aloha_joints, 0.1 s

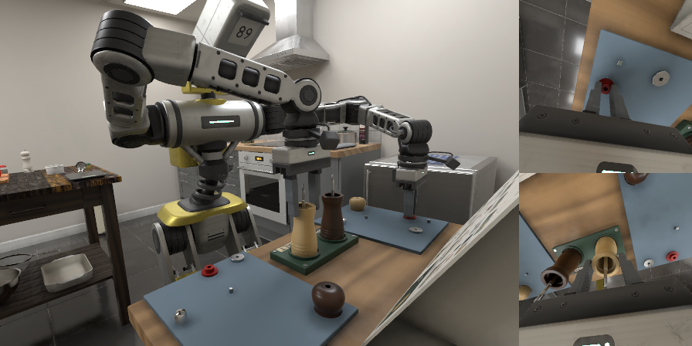R joints 113 11 -111 93 -68 72 74, 419 6 114, 2 1 -100, 2 -100 -1, 46. L joints 98 65 -110 94 -88 77 40, 449 367 28, 0 0 -100, 20 -98 0, 16. Torso joints 384. Base. Camera 792 -356 284, -81 56 -19, 58 81 -5
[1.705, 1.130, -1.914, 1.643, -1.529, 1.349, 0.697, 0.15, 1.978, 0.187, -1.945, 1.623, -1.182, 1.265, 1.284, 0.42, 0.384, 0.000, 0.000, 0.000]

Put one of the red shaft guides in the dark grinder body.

[1.705, 1.128, -1.913, 1.639, -1.527, 1.350, 0.694, 0.10, 1.961, 0.182, -1.956, 1.621, -1.193, 1.252, 1.284, 0.33, 0.383, 0.000, 0.000, 0.000]
